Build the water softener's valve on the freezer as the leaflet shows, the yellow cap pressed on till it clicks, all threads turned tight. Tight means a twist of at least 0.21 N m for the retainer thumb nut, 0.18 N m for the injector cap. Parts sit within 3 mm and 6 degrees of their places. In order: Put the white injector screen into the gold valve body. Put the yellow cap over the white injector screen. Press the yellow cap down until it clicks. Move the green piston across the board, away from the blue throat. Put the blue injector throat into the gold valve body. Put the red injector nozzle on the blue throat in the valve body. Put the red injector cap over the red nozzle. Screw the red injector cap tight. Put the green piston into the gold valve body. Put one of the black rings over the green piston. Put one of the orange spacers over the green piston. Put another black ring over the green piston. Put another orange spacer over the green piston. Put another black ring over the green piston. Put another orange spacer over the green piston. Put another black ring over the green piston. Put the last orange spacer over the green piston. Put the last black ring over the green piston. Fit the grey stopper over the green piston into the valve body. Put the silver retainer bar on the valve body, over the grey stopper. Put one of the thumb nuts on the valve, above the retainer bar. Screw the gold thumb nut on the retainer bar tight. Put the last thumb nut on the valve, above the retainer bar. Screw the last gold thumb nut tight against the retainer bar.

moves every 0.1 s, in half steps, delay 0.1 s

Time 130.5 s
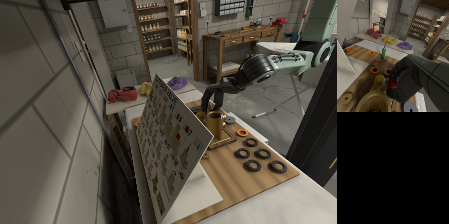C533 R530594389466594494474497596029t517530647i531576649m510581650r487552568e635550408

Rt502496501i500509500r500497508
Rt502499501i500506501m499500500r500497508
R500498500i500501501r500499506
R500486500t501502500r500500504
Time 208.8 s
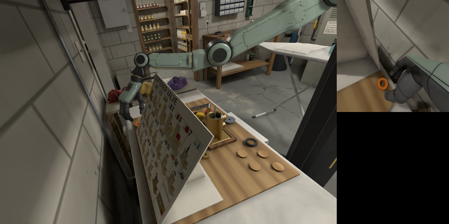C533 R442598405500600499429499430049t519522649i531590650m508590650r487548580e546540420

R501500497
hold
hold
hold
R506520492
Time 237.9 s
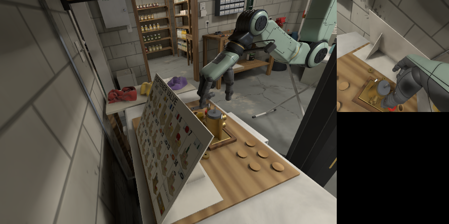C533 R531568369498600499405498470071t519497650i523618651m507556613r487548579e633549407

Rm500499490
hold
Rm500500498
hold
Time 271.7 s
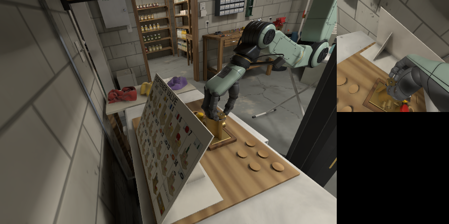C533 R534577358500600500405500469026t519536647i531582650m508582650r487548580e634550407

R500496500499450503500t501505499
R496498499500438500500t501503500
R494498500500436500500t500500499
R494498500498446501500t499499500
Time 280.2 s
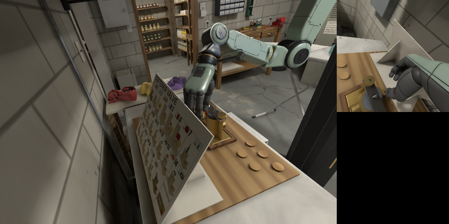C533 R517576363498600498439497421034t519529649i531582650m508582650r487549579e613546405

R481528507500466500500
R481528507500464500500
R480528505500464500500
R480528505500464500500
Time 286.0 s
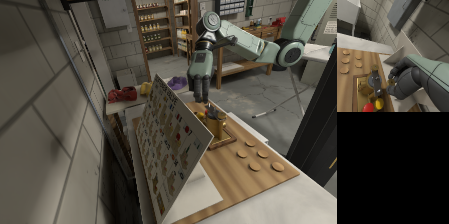C533 R523566375498600498454497411018t519536648i531574649m508574650r487552567e610546408

R520476514500530500500
R517502511502520499500
R513524508502510499500
R508538504
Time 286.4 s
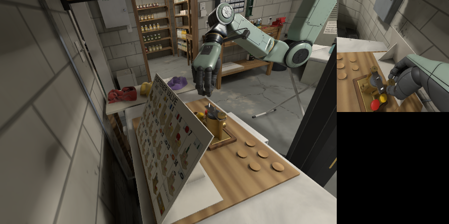C533 R527563378498600498437498422018t519536648i531574649m508574650r487552567e618548409

R503544503
R501530502
hold
hold
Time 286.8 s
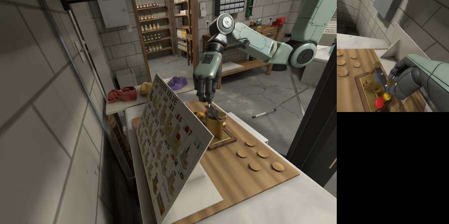C533 R528571379498600498437498423018t519536648i531574649m508574650r487552567e623548409

hold
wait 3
R500510500
R499520498498500501500
R499524498
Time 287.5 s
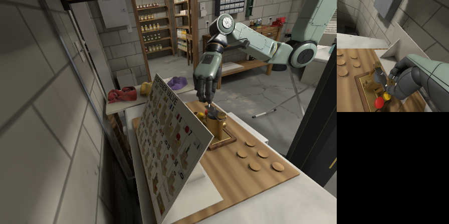C533 R528571379498600498437498422018t519536648i531574649m508574650r487552567e623549409

R500522500
R500512500
hold
hold
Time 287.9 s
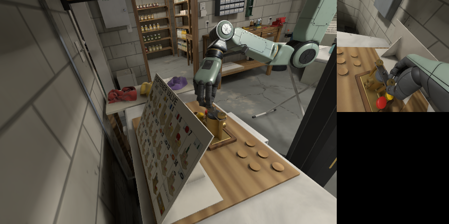C533 R528575379498600498437497422018t520536648i531574649m508574650r487552567e625549409

R500502500499530498500
R500502500499558498500
R502500499500566500500
R502500499501564502500
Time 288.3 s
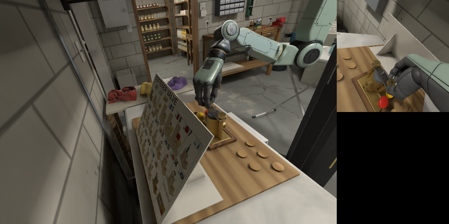C533 R528576379499600498422497438018t519536648i531574649m508574650r487552567e630549408

R500500500501556502500t501508498i499497499m500494498
R500500500500532500500t501502500i500499500m500498500
Rt500499500i500501500m500501500
hold
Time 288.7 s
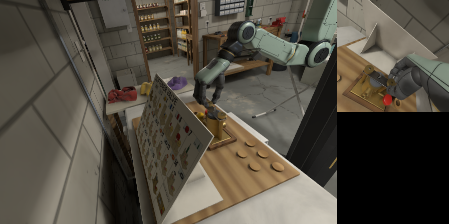C533 R528575379497600499404497472019t519536649i531574650m508575650r487552567e636550409

Rt500499500i500501500
Ri500501500m500501500
Rt501497500i500504500m500503500
Rt501494500i500507500m500507500r500498504
Rt501496500i500505500r500497507
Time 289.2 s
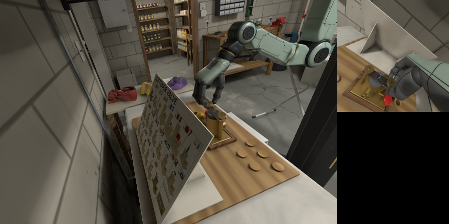C533 R528576379498600499404497472025t519533649i531578650m508578650r487551567e636550409

Rt500498500r500497508
Rm500501500r500499507
Rr500500505
hold
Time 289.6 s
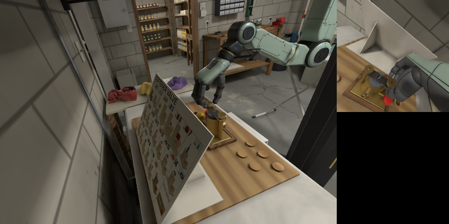C533 R528576379498600499404497472033t519530649i531582650m508583650r487548577e636550409

Rr500500502
hold
R497500499
R490498497501496497500
R483498489502494495500
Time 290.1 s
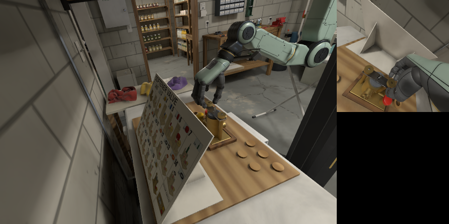C533 R528576379498600499404498472033t519530649i531582650m508583650r487548579e636550409

R479498471
R476498460
R460498471t502507499
R449500494t501510499
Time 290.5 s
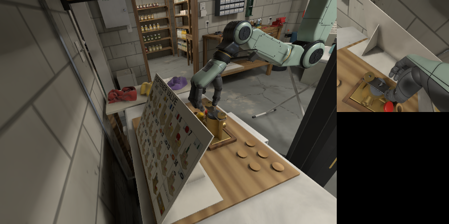C533 R523575373500600500405500470040t520522650i531582650m508583650r487548579e629549407

R456500526t498511498
R478500548t495508499
R513500550t494503499
R539500533t498498500
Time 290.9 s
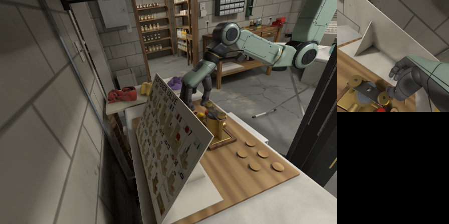C533 R516575378500600500405500470028t520535648i531582650m508583650r487548579e622548406

R549500500t500496501
R543500470t502493501
R515502452
R487500450t509499501
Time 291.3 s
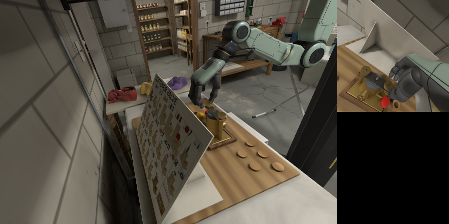C533 R525575378500600500405500470036t513527648i531582650m508583650r487548579e631549408

R461500467t508505500
R447500493t505509500
R455500524t500510499
R478498546t496508499
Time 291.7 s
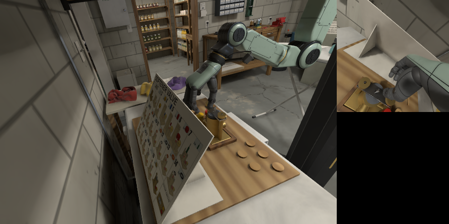C533 R518576372500600500405500470035t526528649i531582650m508583650r487548579e624549406

R513500549t494503499
R540500535t493499500
R550502504t495494501
R543504472t498490502
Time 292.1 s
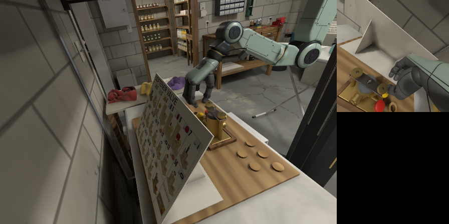C533 R521575381500600499405499470023t518540647i531582650m508583650r487548579e627549407

R519504451t503489502
R492502446t510492502
R462500462t512501501
R445500489t509508500
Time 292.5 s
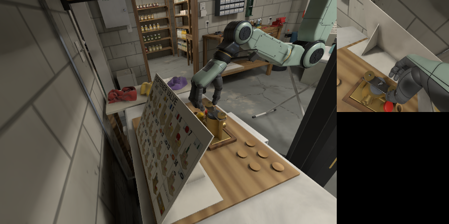C533 R524575373500600500405500469043t517519649i531582650m508583650r487548579e629549407

R455500524t503512499
R476500548t498511499
R511500551t494506499
R540500535t492500500
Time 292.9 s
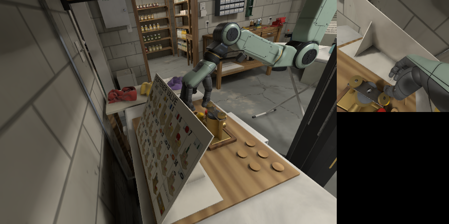C533 R516575378500600499405500470027t526535648i531582650m508583650r487548579e623548406

R550502504t493494501
R546504474t496489502
R522504452t502486503
R494506445t510488503
